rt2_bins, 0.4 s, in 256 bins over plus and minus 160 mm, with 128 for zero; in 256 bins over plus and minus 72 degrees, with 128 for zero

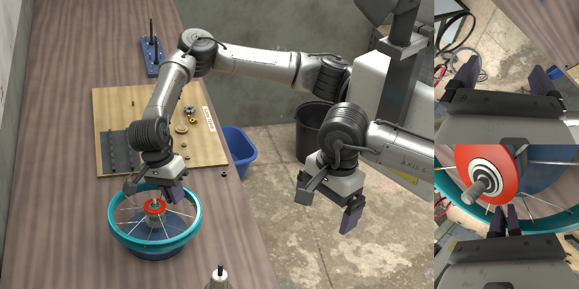R 561 -243 934, -18 30 -94, 28 -90 -34, 8. L 500 135 1139, 0 0 -100, 0 -100 0, 94. Base. Camera 1156 561 1830, -54 -60 -60, -77 64 5

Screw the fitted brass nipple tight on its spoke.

0 127 129 129 52 106 118 230 128 128 128 128 128 128 0 128 128 128
